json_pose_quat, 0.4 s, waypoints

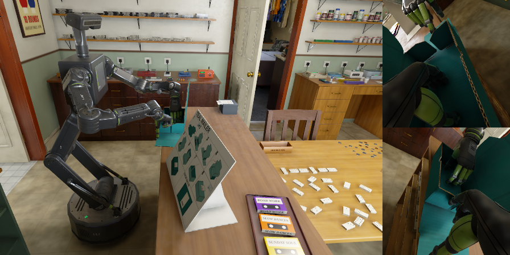R 461 -221 929, 4 9 -99, 41 90 10, 72, tips 15 -13 123, 15 105 124, 6 43 74, -10 40 66, -22 39 60. L 524 -13 897, 0 0 -100, -2 100 0, 62, tips 15 -10 124, 21 -86 125, 4 -87 125, -13 -88 122, -27 -89 109. Base. Camera 504 -1401 1538, 9 89 -44, 100 -8 3
{"right": {"position": [0.461, -0.221, 0.929], "rotation": [0.012, 0.213, 0.976, 0.049], "gripper": 0.072, "thumb": [0.015, -0.013, 0.123], "index": [0.015, 0.105, 0.124], "middle": [0.006, 0.043, 0.074], "ring": [-0.010, 0.040, 0.066], "little": [-0.022, 0.039, 0.060]}, "left": {"position": [0.524, -0.013, 0.897], "rotation": [0.002, -0.010, 1.000, 0.000], "gripper": 0.062, "thumb": [0.015, -0.010, 0.124], "index": [0.021, -0.086, 0.125], "middle": [0.004, -0.087, 0.125], "ring": [-0.013, -0.088, 0.122], "little": [-0.027, -0.089, 0.109]}, "base": [0.000, 0.000, 0.000]}

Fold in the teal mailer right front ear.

{"right": {"position": [0.444, -0.169, 0.928], "rotation": [0.014, 0.214, 0.976, 0.049], "index": [0.015, 0.106, 0.123], "ring": [-0.010, 0.040, 0.067], "little": [-0.021, 0.039, 0.060]}, "left": {"position": [0.521, -0.010, 0.885], "rotation": [-0.002, -0.003, 1.000, 0.006], "gripper": 0.064, "thumb": [0.015, -0.007, 0.125], "index": [0.020, -0.086, 0.126], "little": [-0.027, -0.090, 0.109]}, "base": [0.000, 0.000, 0.001]}
